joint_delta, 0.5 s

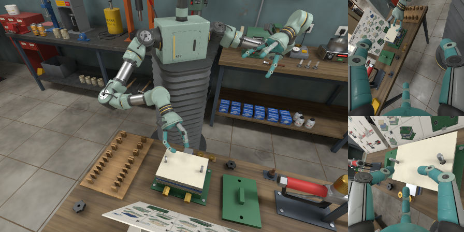R joints 42 44 -49 120 46 -84 -118, 593 -198 161, 80 15 -58, -53 -29 -80, 56, tips 0 -36 147, 31 18 147, -31 18 146. L joints 62 57 -22 111 -98 108 -148, 434 219 403, 14 -78 -61, -98 -18 0, 142, tips 0 82 147, 71 -41 147, -71 -41 147. Torso joints 397. Base. Camera 1038 -381 747, -72 24 -66, 32 95 0

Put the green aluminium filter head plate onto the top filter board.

R706455407339826351349501t500499499i500500500m500500500 L500500500500500500500500 B500500500
